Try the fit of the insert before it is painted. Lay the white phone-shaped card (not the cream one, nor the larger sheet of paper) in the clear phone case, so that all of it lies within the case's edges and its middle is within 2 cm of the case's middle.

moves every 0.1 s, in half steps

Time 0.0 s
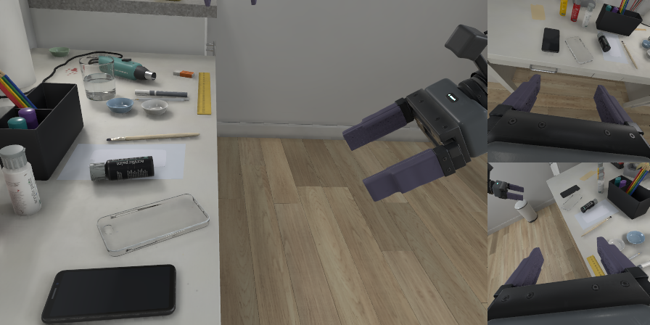C531 R495533475491553416402512518094e559479578 L537557345419559503501495600094e619452316

hold
B504498500
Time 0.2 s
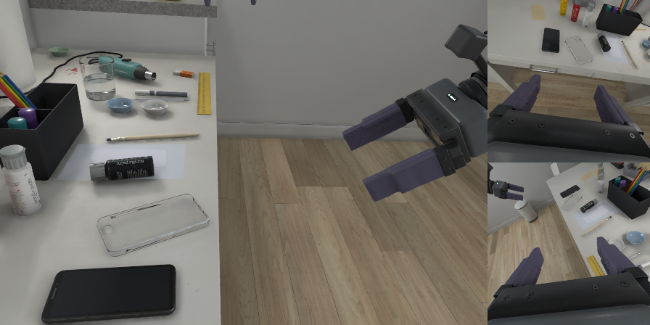C531 R494533475491553416402512518094e559479578 L537557345419559503501495600094e619452316

B516493500
B530487500
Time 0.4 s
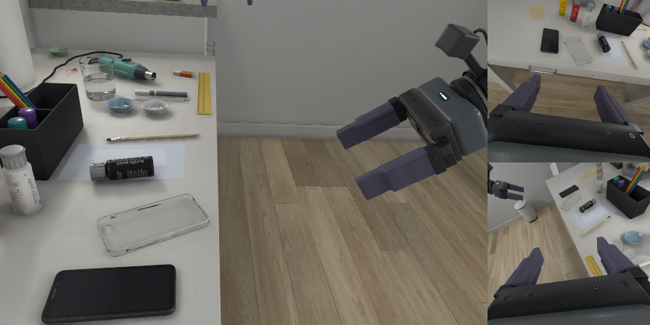C531 R491533477491553416402512518094e556479579 L533557347419559503501495600094e617452317

B542482500
B548479500
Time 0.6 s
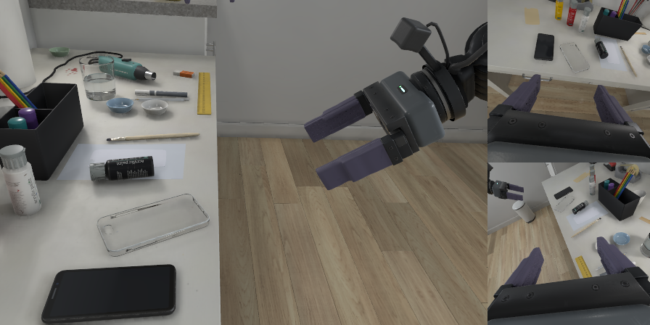C531 R483533479491553416402512518094e547479583 L525557349419559503501495600094e607452320

B547479500
B541482500
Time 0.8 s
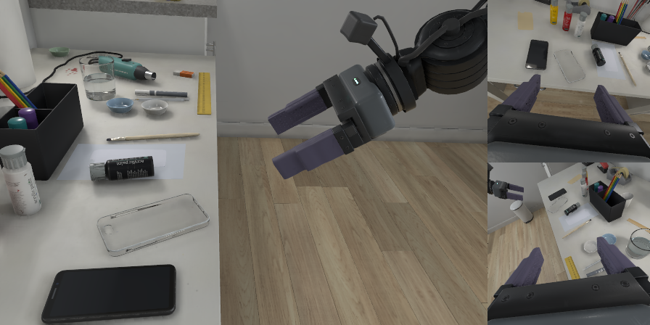C531 R471533484491553416402512518094e536479587 L513557354419559503501495600094e596452324

B530487500
B515493500
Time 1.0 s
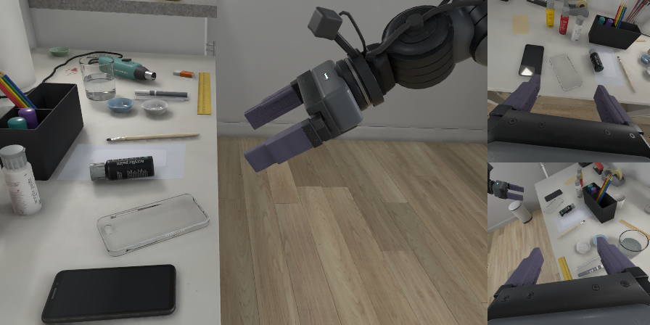C531 R462533487491553416402512518094e528479590 L504557357419559503501495600094e589452327

hold
hold
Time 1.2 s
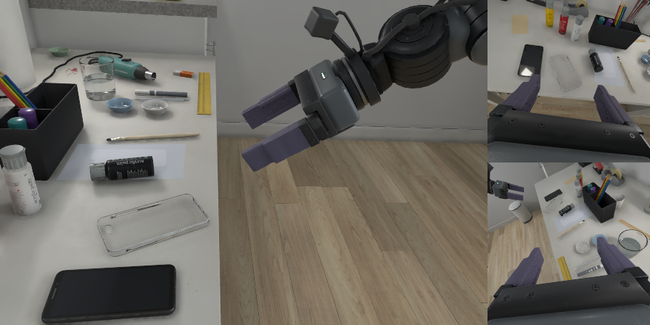C531 R463533487491553416402512517094e527479590 L505557357419559503501495600094e587452327

hold
hold
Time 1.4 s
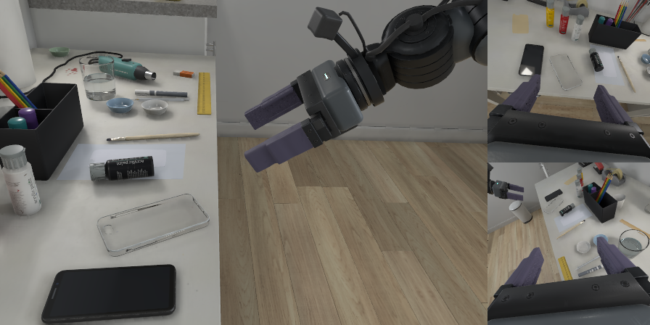C531 R463533487491553416402512518094e527479590 L505557357419559503501495600094e588452327

hold
hold
L487504513500498493500
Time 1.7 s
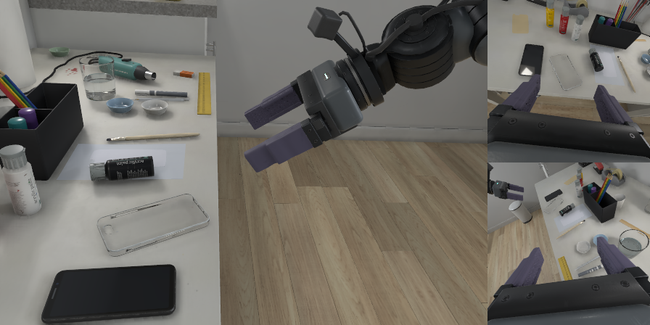C531 R463533487491553416402512518094e527479590 L505557357419559503501495600094e588452327

L472508527498496484500
L456512543499494477500
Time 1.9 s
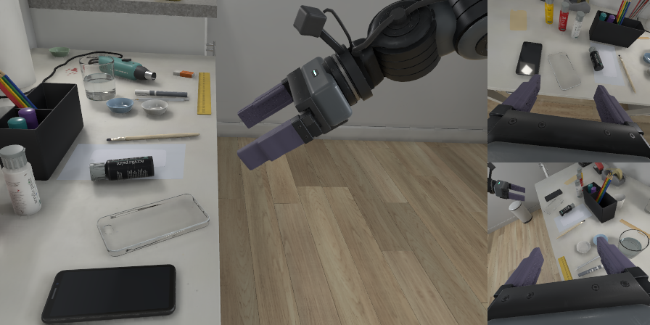C531 R463533487491553416402512518094e527479590 L502558360423563502499496600094e587453327

L448516554498494472479
L439518560499496470500
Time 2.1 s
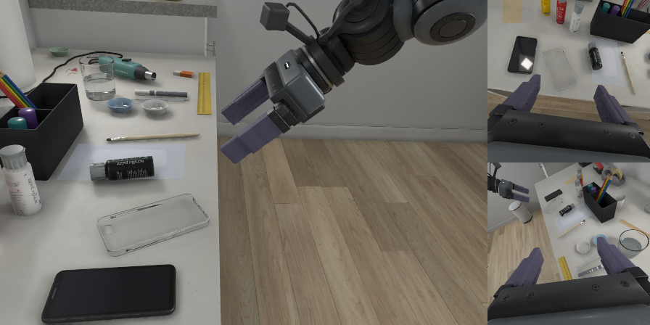C531 R463533487491553416402512518094e527479590 L498560364428569500497496600094e586458329

L434520564500496471500
L433522566501496470500
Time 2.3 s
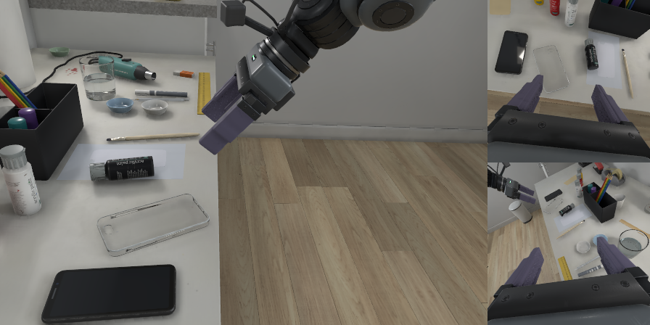C531 R463533487491553416402512518094e527479590 L489563373438578498494498600078e584467332

L434524564500498468500
L432526560500498468500
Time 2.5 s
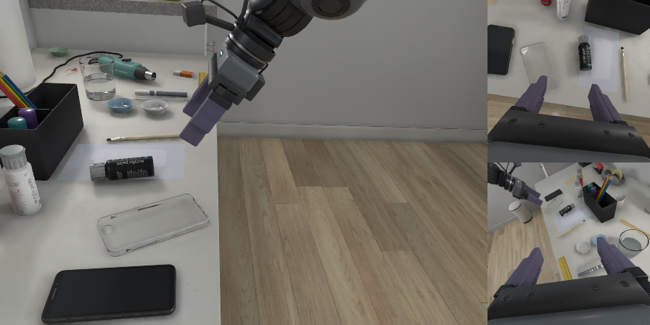C531 R463533487491553416402512518094e527479590 L481565380447585497492499600073e578478338

L432530560501498470500
L432532560501498470500
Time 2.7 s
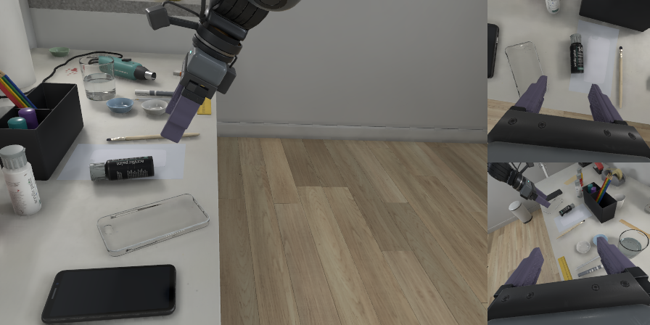C531 R463533487491553416402512518094e527479590 L474569386457590497491499600073e568489346

L432534558501498470500
L436534551503498471500
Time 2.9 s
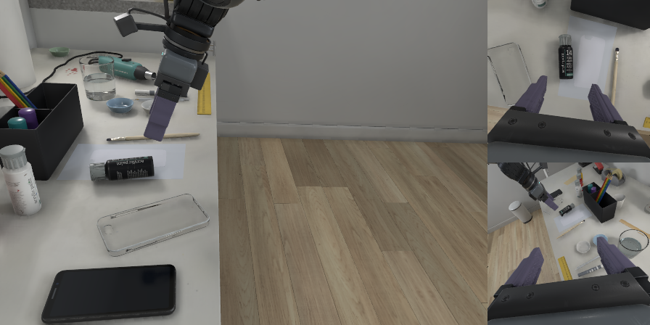C531 R463533487491553416402512518094e527479590 L466572393468595497490500599073e556496357

L442534545504500469500
L454534536503500468500e393510589
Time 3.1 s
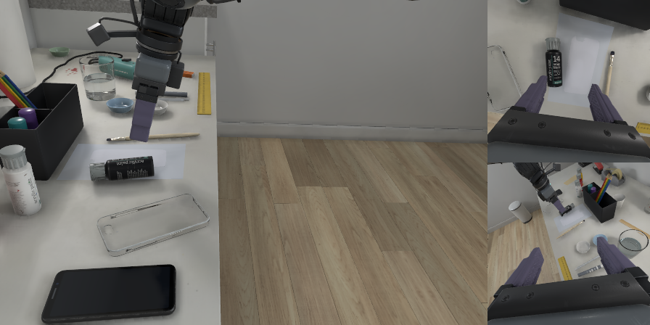C531 R463533487491553416402512518094e527479590 L461575397476597498489499599073e543499367

L462528527501498470500
L475524519501498474500
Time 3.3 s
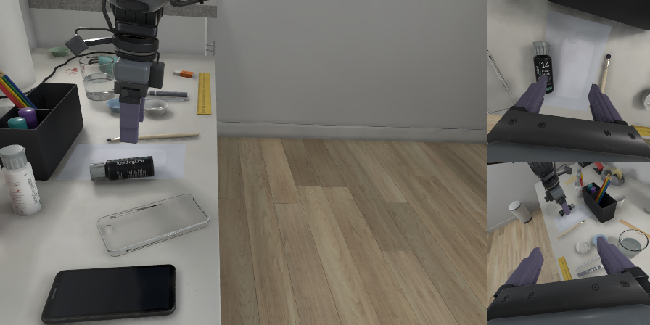C531 R463533487491553416402512518094e527479590 L455580401491600499489500599073e532499376

L483516510501500481500
L494510505500500490500
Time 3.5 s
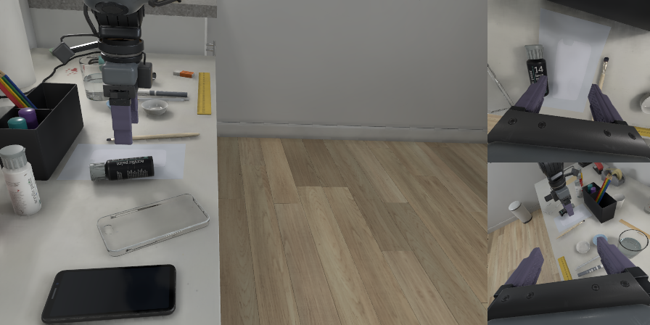C531 R463533487491553416402512518094e527479590 L453581403499600500489500599073e525497381

hold
hold
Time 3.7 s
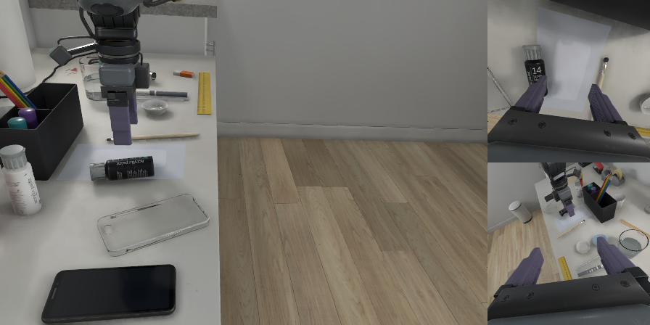C531 R463533487491553416402512518094e527479590 L452582403500600500489500599073e524496382

hold
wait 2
L501500498
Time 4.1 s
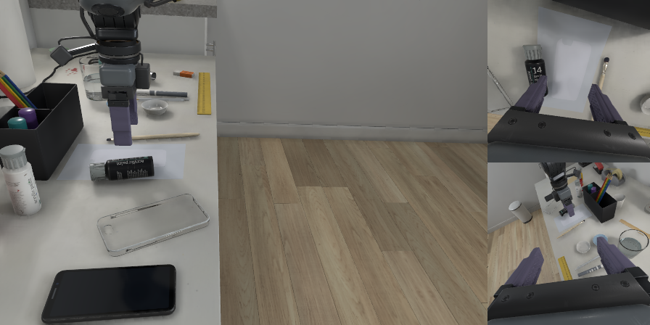C531 R463533487491553416402512518094e527479590 L453582403500600500489500599073e524496381

hold
hold
hold
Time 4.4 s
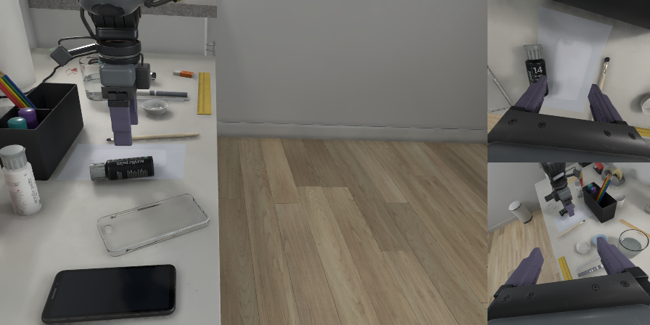C531 R463533487491553416402512518094e527479590 L453582403500600500489500599073e524496381

L494508498
L489518498
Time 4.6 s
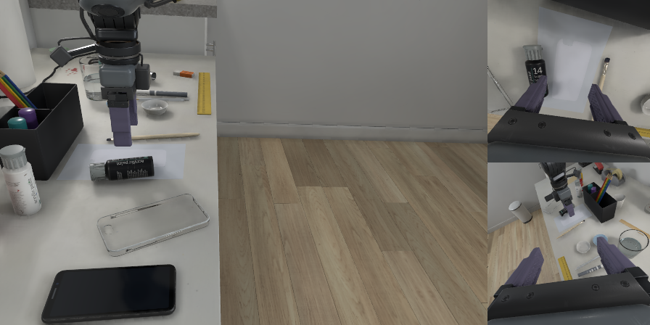C531 R463533487491553416402512518094e527479590 L452582403500600500489500599073e523496381

L490528500
L493534500
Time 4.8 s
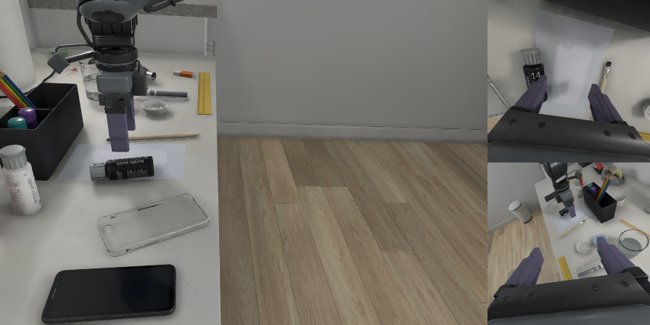C531 R463533487491553416402512518094e527479590 L451585403500600500489500599073e522495383

L496536499
L497532498500498500500
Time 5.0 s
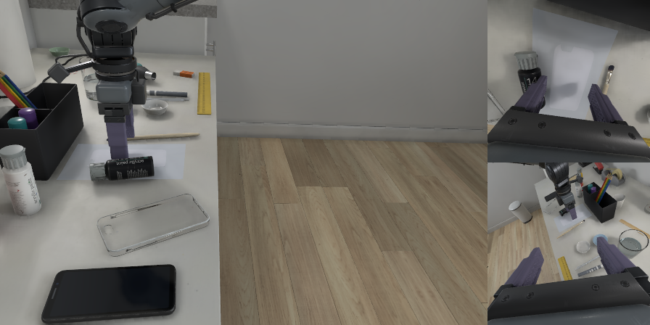C531 R463533487491553416402512518094e527479590 L450590403500600500489500599073e521495384

L498528499
L497520501
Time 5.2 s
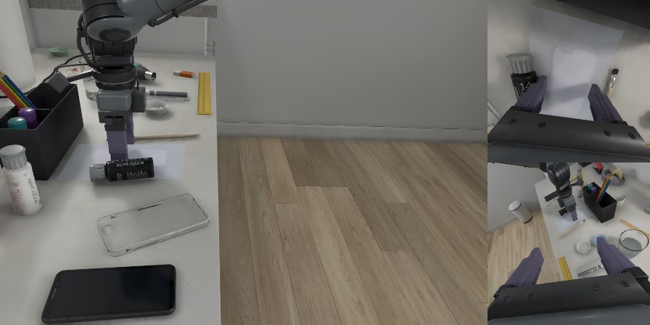C531 R463533487491553416402512518094e527479590 L450593402500600500488500599073e520495385

L499514502
L500510500
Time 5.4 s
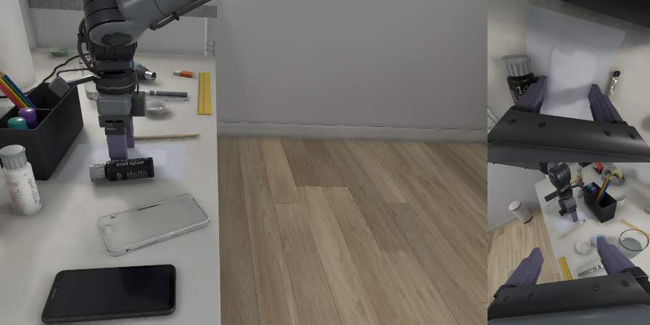C531 R463533487491553416402512518094e527479590 L450594403500600500488500599073e519494386

hold
L503504499500500500500
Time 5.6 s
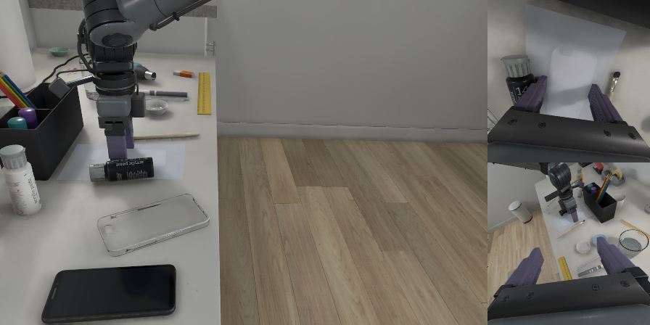C531 R463533487491553416402512518094e527479590 L450595403500600500488500599073e519494386

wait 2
L503502499
L503500499500500500497
hold
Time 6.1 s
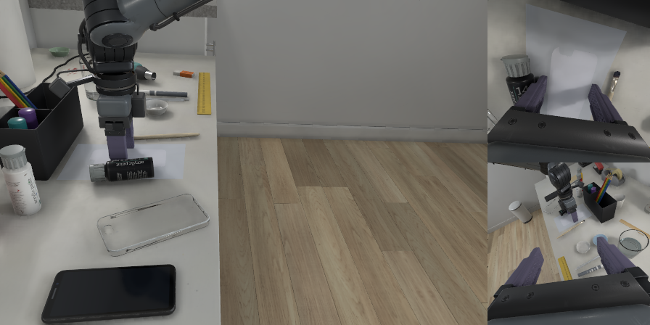C531 R463533487491553416402512518094e527479590 L450595403500600500488500599073e519494386

hold
L500500500500500500509
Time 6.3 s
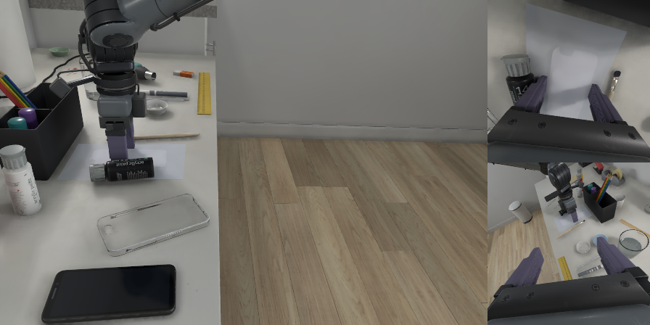C531 R463533487491553416402512518094e527479590 L450595403500600500488500599073e519495386

hold
L500500500500500500497
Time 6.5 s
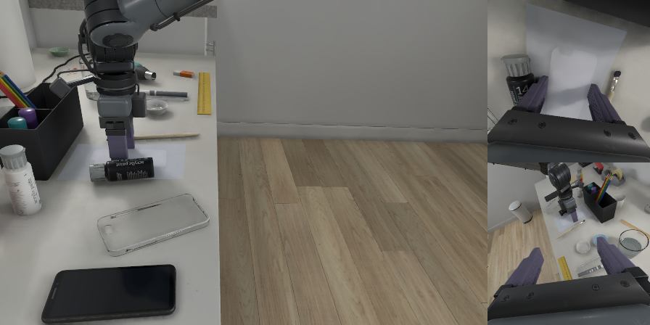C531 R463533487491553416402512518094e527479590 L450595403500600500488500599070e519495386

hold
hold
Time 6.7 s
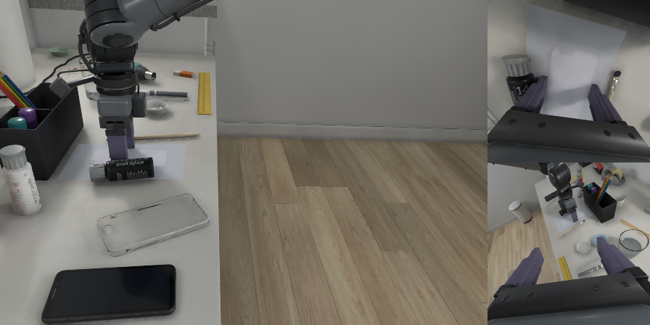C531 R463533487491553416402512518094e527479590 L450595403500600500488500599072e519495386

hold
hold
